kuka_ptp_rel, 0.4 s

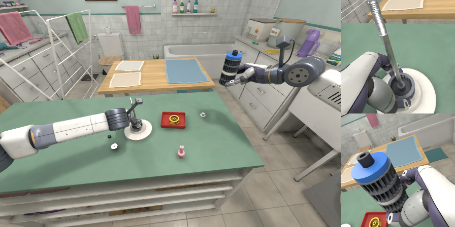R joints 76 76 -64 107 87 -40 71, 602 -286 1127, 27 77 -57, 94 -33 0, 49, tips 14 13 124, 24 76 125, 6 77 125, -10 43 56, -22 42 51. L joints 76 41 -92 107 33 -73 121, 617 131 893, 26 -35 -90, -81 -58 0, 49, tips 15 -14 124, 24 -77 125, 6 -78 125, -10 -43 56, -22 -41 51. Torso joints 669. Base. Camera 133 -8 1387, 73 -7 -68, -9 -100 0

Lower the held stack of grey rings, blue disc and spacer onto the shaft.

R: GRIP(33.9)
R: SET_thumb({thumb_x 1.1, thumb_y -0.2, thumb_z -0.1})
L: PTP_REL {A1 -0.03, A2 -0.03, A3 0.00, A4 -0.08, A5 -0.02, A6 0.05, A7 -0.02}
L: GRIP(56.0)
L: SET_thumb({thumb_x -0.8, thumb_y 19.9, thumb_z 2.0})
L: SET_index({index_x 0.9, index_y -12.9, index_z 1.4})
L: SET_middle({middle_x 0.3, middle_y -11.7, middle_z 2.5})
